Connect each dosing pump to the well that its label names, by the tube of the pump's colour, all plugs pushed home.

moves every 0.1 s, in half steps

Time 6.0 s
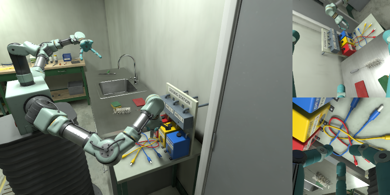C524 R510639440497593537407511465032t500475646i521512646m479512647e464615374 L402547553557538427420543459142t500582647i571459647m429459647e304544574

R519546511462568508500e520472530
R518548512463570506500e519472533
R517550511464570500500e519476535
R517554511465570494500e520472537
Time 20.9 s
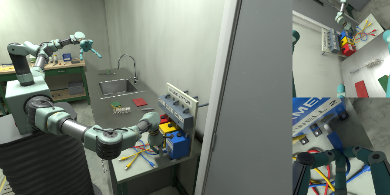C524 R519671433519598507439518423002t500490644i514505645m498499645e466602372 L402547553557538427420543459142t500582647i571459647m429459647e304544574

R504498507
R508498509
R513496508
R512496507
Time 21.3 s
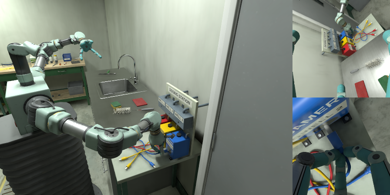C524 R520671434519598507439518423002t500490644i514505645m498499645e467602374 L402547553557538427420543459142t500582647i571459647m429459647e304544574

R511494505500498500500
hold
Rt500515492i477489485m523488481
Rt500518489i473486481m527486476
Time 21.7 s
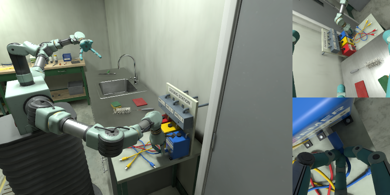C524 R521671435518598507439517423002t500490644i513506645m498500646e468602375 L402547552557538427420543459142t500582647i571459647m429459647e304544574

Rt500522486i469484476m531484470
Rt500524483i466482471m534482464
Rt500527480i463480466m536480458
R504496502503500493500t500529476i460478460m539478452
R509496503507500486500t500529477
R516496506508500480500
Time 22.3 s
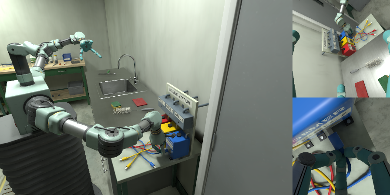C524 R522671435520598508439519423000t500492643i513506645m498501645e467603374 L402547553557538427420543459142t500582647i571459647m429459647e304544574

R521496510508500480500
R523494513506500484500
R526492514
R528490513t500527479
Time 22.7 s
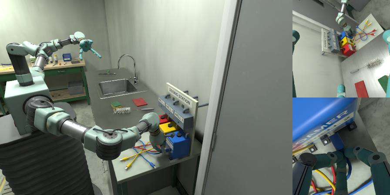C524 R523671436528595511441526424000t500497640i513508645m498502646e466604373 L402547552557538427420543459142t500582647i571459647m429459647e304544574

Rt500522482i460477460
R523492509
Ri460476459
Rm539475451
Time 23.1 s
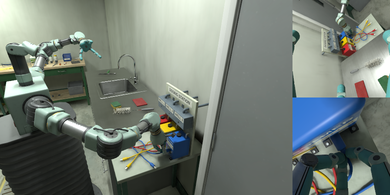C524 R525671437528595511440526424000t500498640i513510646m498504646e467604374 L402547553557538427420543459142t500582647i571459647m429459647e304544574

Rm539474450
hold
R515492504t500521483m540474450
R511492502
R504492499
R499494496
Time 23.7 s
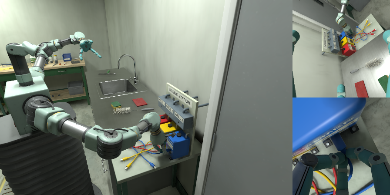C524 R525671437528595511441527424000t500498640i512510646m498504647e467604374 L402547553557538427420543459142t500582647i571459647m429459647e304544574

R494494494
R494494494
hold
hold
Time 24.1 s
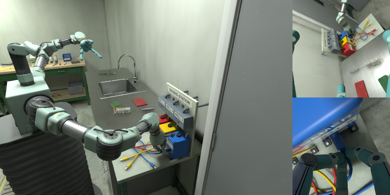C524 R524671437529595512442528424000t500498640i512509646m498503647e466604372 L403547553557538427420543459142t500582647i571459647m429459647e304544574

hold
R498494497t500519485i463477463m537477456
R498492497t500506496i476485483m520487480
R497490495t500489504i497497497m495501496
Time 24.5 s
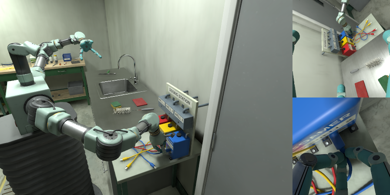C524 R524671436530595512442528424000t500496640i512509646m497503646e466604372 L402547553557538427420543459142t500582647i571459647m429459647e304544574

R497486495t500483506i505502501m485507500
R494484494i507502501m484509500
R492480496t500490504m486510501
Rt500495502i503501501m495504501
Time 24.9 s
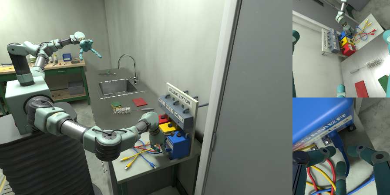C524 R523668435530595512442528424026t500480646i518511647m480511646e466603371 L402547552557538427420543459142t500582647i571459647m429459647e304544574

Rt500499501m500500501
R497496499
Rm502499500
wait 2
R496492498t500496500i503502500m497502500
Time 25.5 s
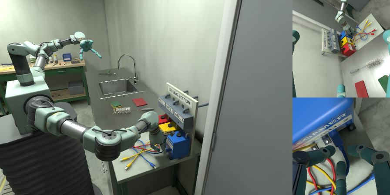C524 R523668435530595512442528424026t500480647i518511647m482510647e466602371 L402547553557538427420543459142t500582647i571459647m429459647e304544574

R493484497
R487468494
R478454493500496500500
R464444490500484500500
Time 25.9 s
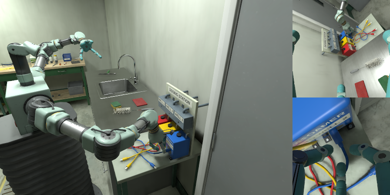C524 R522664435530595512442528424033t500476647i521512647m479512647e465601369 L402547553557538427420543459142t500582647i571459647m429459647e304544574

R449442488501468502500
R440448489501450502500
R433456494501434504500
R435466503501424504500
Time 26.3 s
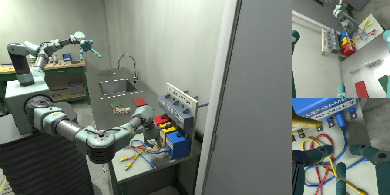C524 R513656433526595519461528412033t500476647i521512647m479512647e462597362 L402547552557538427420543459142t500582647i571459647m429459647e304544574

R437470511499420506500
R441474516499420506500
R441476520498420504500
R443478523498418504500
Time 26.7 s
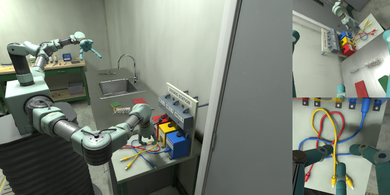C524 R503652436513596527502527404033t500476647i521512647m479512647e460595359 L402547553557538427420543459142t500582647i571459647m429459647e304544574

R445478525498418504500
R447482528498418504500
R448482530498420504500e521486532
R449486532497420502500e522488536
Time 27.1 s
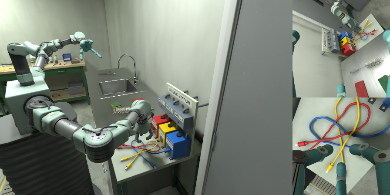C524 R494649440498596528544526414033t500476647i521512647m479512647e462594362 L402547552557538427420543459142t500582647i571459647m429459647e304544574

R449488532497420502500
R450492533496418501500
R450494533496418501500
R451498535496418501500
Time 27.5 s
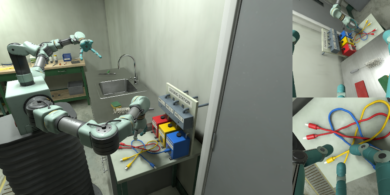C524 R486648445486597522577524441033t500476647i521512647m479512647e465592368 L402547553557538427420543459142t500582647i571459647m429459647e304544574

R451502535496420501500
R452508537496420501500
R452514537494420499500
R453522538494418499500
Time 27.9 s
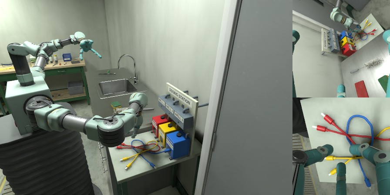C524 R478650451478597511595523480033t500476647i521512647m479512647e469591377 L402547553557538427420543459142t500582647i571459647m429459647e304544574

R455534537496420498500
R457556536496426498500
R461574531497436499500
R469578523497456499500
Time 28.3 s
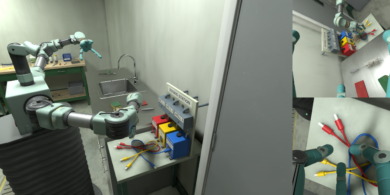C524 R471657457477597498595523521033t500476647i521512647m479512647e473593388 L402547553557538427420543459142t500582647i571459647m429459647e304544574

R480566513499474498500
R490542507
R494520502
hold
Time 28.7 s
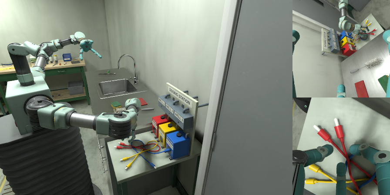C524 R469666459478597495592522531033t500476647i521512647m479512647e473596392 L402547553557538427420543459142t500582647i571459647m429459647e304544574

hold
R499498498
hold
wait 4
R493510497
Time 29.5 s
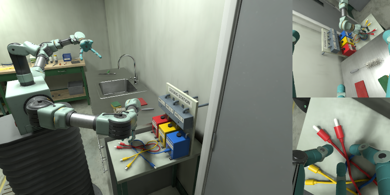C524 R469667459478598495592522531033t500476647i521512647m479512647e473597392 L402547553557538427420543459142t500582647i571459647m429459647e304544574

R489524498
R483542499
R479552502
R481552501
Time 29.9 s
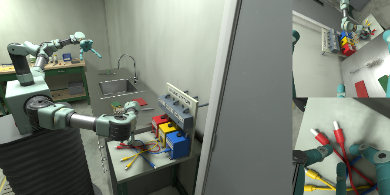C524 R467672459478597495592522531033t500476647i521512647m479512647e473600393 L402547553557538427420543459142t500582647i571459647m429459647e304544574

R488544501
R493530500
R496520501
R494514499
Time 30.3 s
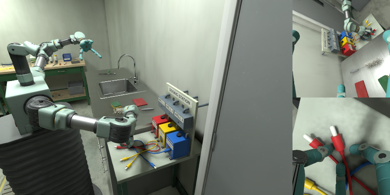C524 R466678459479598495593522531033t500476647i521512647m478511646e473603394 L402547553557538427420543459142t500582647i571459647m429459647e304544574

R494512499501502502500
hold
Rm501503502
R493510497
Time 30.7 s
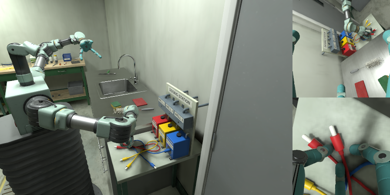C524 R466678459479598495593521530033t500476647i521512647m478510645e473603394 L402547553557538427420543459142t500582647i571459647m429459647e304544574

Rm501504503
Rt500506500i495497500m498504502
hold
Rt500506500i495497500
Rt500506500i495497500
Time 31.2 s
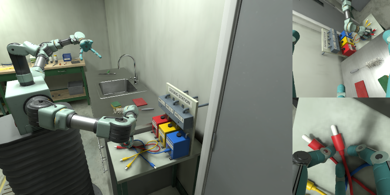C524 R466678459479598495593521531026t500481647i517510647m477511645e473603394 L402547553557538427420543459142t500582647i571459647m429459647e304544574

Rt500501500i495497500
Ri495497500
Ri494497500
Ri496498499
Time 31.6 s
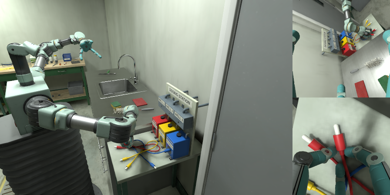C524 R466678459479598495593521531022t500483647i513507648m477511645e473603394 L402547553557538427420543459142t500582647i571459647m429459647e304544574

Rt500516492i482489487m516493494
Rt500530482i467481470m532484480
Rt500537472i460476454m541479466
Rt500529479i464478462m532484475
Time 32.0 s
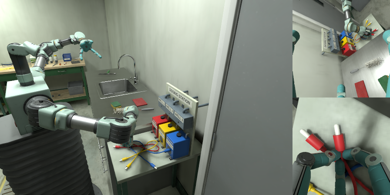C524 R466679459478598496593522531004t500491643i508506645m489505640e473603394 L402547553557538427420543459142t500582647i571459647m429459647e304544574

Rt500525483i466479468m524488483
Rt500521486i470481473m518490488
Rt500518489i473483478m515492491
Rt500515492i477486483m511495494
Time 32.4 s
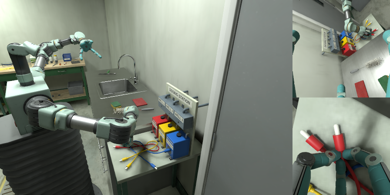C524 R466679459478597496593522531004t500491643i508506645m490505641e473604394 L402547553557538427420543459142t500582647i571459647m429459647e304544574

Rt500511495i481488488m507497497
Rt500507497i486491491m503500499
Rt500503499i491493495m498502501
Rt500501500i494494496m496504502
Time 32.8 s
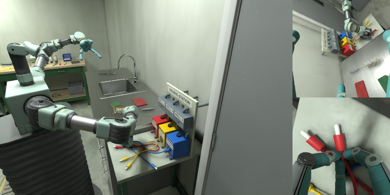C524 R466679459478597496593522531007t500491644i508507646m487505642e473603393 L402547553557538427420543459142t500582647i571459647m429459647e304544574

hold
hold
hold
R497496499
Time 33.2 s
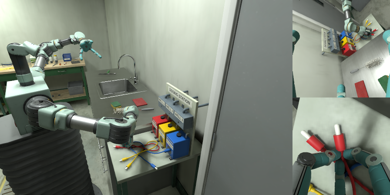C524 R466679459478598496593522531008t500491644i509507646m485505643e473603393 L402547553557538427420543459142t500582647i571459647m429459647e304544574

R497488502i494494497
R497480507500510500500
R499476513500524500500
R498472516500536500500m500503501
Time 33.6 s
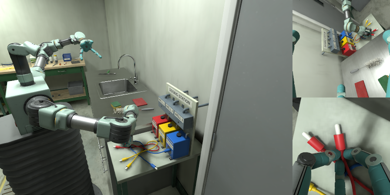C524 R466677461478597497594522527009t500490645i509508646m484506643e473603394 L402547553557538427420543459142t500582647i571459647m429459647e304544574

R498474516500542500500
R498480511500532500500
Ri493493496
hold
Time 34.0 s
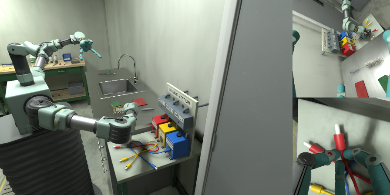C524 R465673463478597501597522508009t500490645i508508647m484506643e473603393 L402547553557538427420543459142t500582647i571459647m429459647e304544574

R500498500
hold
hold
R499504503500506500500
R500512507500510500500
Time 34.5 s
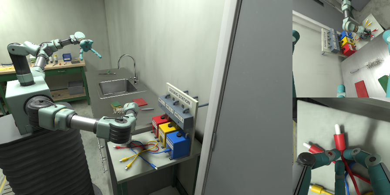C524 R466674463478597501597522507009t500490645i508508647m484506643e473603393 L402547553557538427420543459142t500582647i571459647m429459647e304544574

R501518512500514500500
R502520513500514500500
R501514509
hold
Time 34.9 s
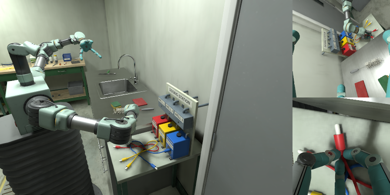C524 R466677465478597503597522500009t500490645i508508647m484506643e473605395 L402547553557538427420543459142t500582647i571459647m429459647e304544574

hold
hold
hold
Rt500501500i495494497
R499496498t500495501i502498499m498505502
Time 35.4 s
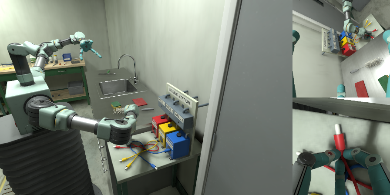C524 R466677465478597503597522500009t500490645i508508647m484506643e473606395 L402547553557538427420543459142t500582647i571459647m429459647e304544574

R499494498500502500500t500488502i510503500m495506503
R499494498500504500500t500486502i512505500
R497494499500514500500m496504502
R494496499500526500500m498502501
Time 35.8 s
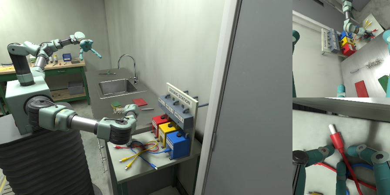C524 R466677466478597503597522497029t500477647i519511647m480511646e473605395 L402547553557538427420543459142t500582647i571459647m429459647e304544574

R493496497500538500500
R492496496500544500500i501500500
R493496497502544499500
R493496497502542499500
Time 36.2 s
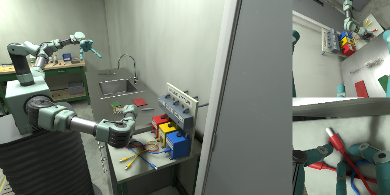C524 R465676466479597508594522476033t500475647i521512647m479512647e472607391 L402547553557538427420543459142t500582647i571459647m429459647e304544574

R494496499500530500500
hold
R497498499500506500500
hold
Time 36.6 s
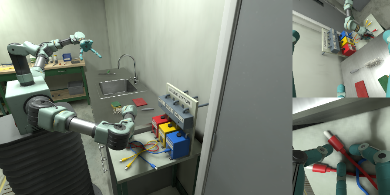C524 R465676466480597511590522464033t500475647i521512647m479512647e471608390 L402547553557538427420543459142t500582647i571459647m429459647e304544574

hold
hold
R499498498500488500500
R497500499500476500500
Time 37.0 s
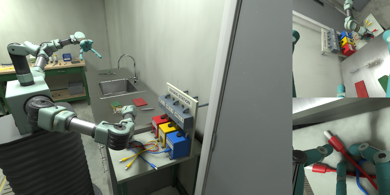C524 R465676466480597511591522466033t500475647i521512647m479512647e471608390 L402547553557538427420543459142t500582647i571459647m429459647e304544574

R498500501500466500500
R497502502500464500500
R497508502500474500500
R497516499
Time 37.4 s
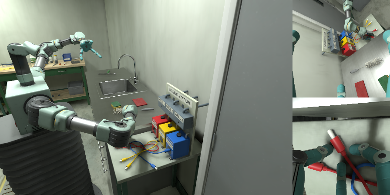C524 R464677466479597507596522483033t500475647i521512647m479512647e472607392 L402547553557538427420543459142t500582647i571459647m429459647e304544574

R499514498
hold
hold
Ri500501500
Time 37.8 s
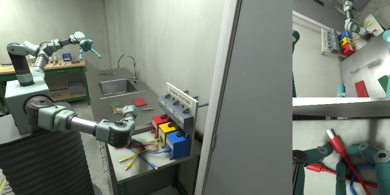C524 R465678466479598507596522483032t500475647i521511647m479511646e472607393 L402547553557538427420543459142t500582647i571459647m429459647e304544574

Rm499502501
hold
Rt500506500i496499500m503500501
hold
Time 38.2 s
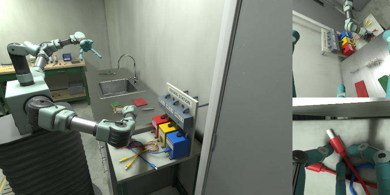C524 R465678466479598506596522483028t500478647i520511646m480510646e472607393 L402547553557538427420543459142t500582647i571459647m429459647e304544574

Rt500506499i496498500m503499501
Rt500506500i496498501m503499501
Rt500506500m503499501
Rt500505500i496498500m503499501
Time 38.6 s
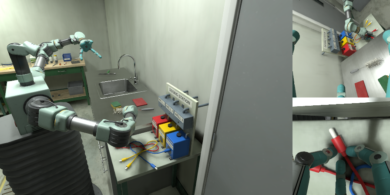C524 R465678466479598507596522484018t500485647i516509647m484508646e472607393 L402547553557538427420543459142t500582647i571459647m429459647e304544574

Rt500500499i500501500m504499500
Rm504499500
Rm504499500
Rm503499501
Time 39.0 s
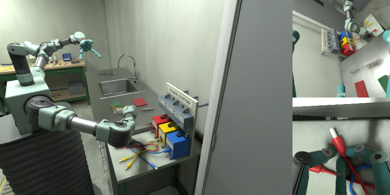C524 R465678466479597507596522484015t500484647i515509646m489506646e472608393 L402547553557538427420543459142t500582647i571459647m429459647e304544574

Rm503499501
Rm504499501
Rm504498500
Rm504498500
